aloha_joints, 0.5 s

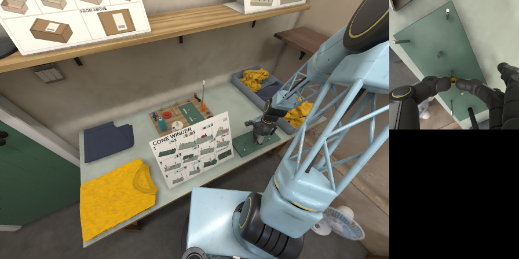R joints 22 26 8 131 -6 19 -8, 541 -120 844, 8 0 -100, 100 -1 8, 7, tips 0 -18 158, 30 94 176, 0 13 160, -30 95 176. Torso joints 453. Base. Camera 13 209 1596, 59 5 -81, 9 -100 0
[0.376, 0.445, 0.134, 2.295, -0.106, 0.329, -0.145, 0.05, 0.000, -0.018, 0.158, 0.030, 0.094, 0.176, 0.000, 0.013, 0.160, -0.030, 0.095, 0.176, 0.453, 0.000, 0.000, 0.000]

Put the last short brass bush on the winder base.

[0.350, 0.475, 0.115, 2.273, -0.123, 0.357, -0.130, 0.00, 0.000, -0.012, 0.155, 0.030, 0.094, 0.176, 0.000, 0.004, 0.156, -0.030, 0.095, 0.176, 0.453, 0.000, 0.000, 0.000]
